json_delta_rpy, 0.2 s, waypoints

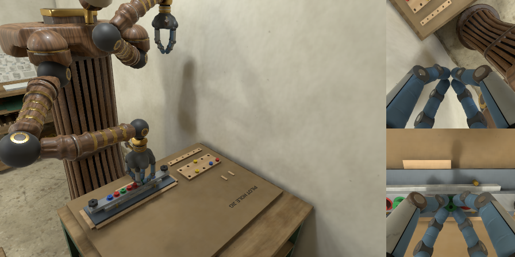R 468 -139 99, -5 2 -100, 83 55 -3, 16, tips 0 -18 180, 19 0 179, 0 18 179, -17 0 178. L 289 252 622, 0 0 -100, 0 -100 0, 10, tips 0 14 179, 14 0 178, 0 -15 179, -14 0 178. Base. Camera 1169 -782 867, -49 74 -46, 82 57 4

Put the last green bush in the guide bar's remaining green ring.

{"right": {"position": {"x": 0.2, "y": 0.0, "z": 0.6}, "rotation": {"roll": -0.2, "pitch": -0.3, "yaw": 0.0}, "grip": 0.01, "thumb": {"thumb_x": 0.0, "thumb_y": 6.0, "thumb_z": -3.0}, "index": {"index_x": -9.0, "index_y": 0.0, "index_z": -5.0}, "middle": {"middle_x": 1.0, "middle_y": -8.0, "middle_z": -4.0}, "ring": {"ring_x": 6.0, "ring_y": 0.0, "ring_z": -3.0}}, "left": {"position": {"x": 0.0, "y": 0.6, "z": -0.1}, "rotation": {"roll": -0.1, "pitch": -0.1, "yaw": 0.0}, "index": {"index_x": 0.3, "index_y": -0.1, "index_z": 0.2}, "middle": {"middle_x": 0.0, "middle_y": -0.1, "middle_z": 0.0}, "ring": {"ring_x": -0.3, "ring_y": -0.1, "ring_z": 0.2}}, "base": {"forward": -0.1, "left": 0.2, "turn_left": 0.0}}
